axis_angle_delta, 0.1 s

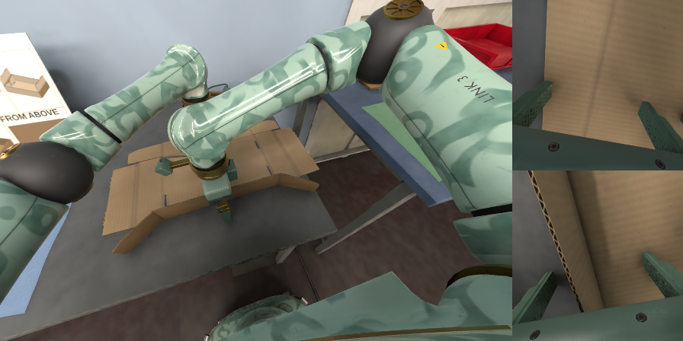R 445 3 15, -1 1 -100, 100 4 -1, 109. L 636 3 24, -2 0 -100, -100 -2 2, 110. Base. Head -17 54. Camera 232 -22 399, 56 -17 -81, -29 -96 0

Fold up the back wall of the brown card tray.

right position: 0.0 0.0 -0.8; rotation: -0.04 0.99 0.14 1.7; gripper: 11.0
left position: 1.0 0.1 -0.2; rotation: 0.15 0.86 0.48 1.1
base: 0.0 0.0 0.0
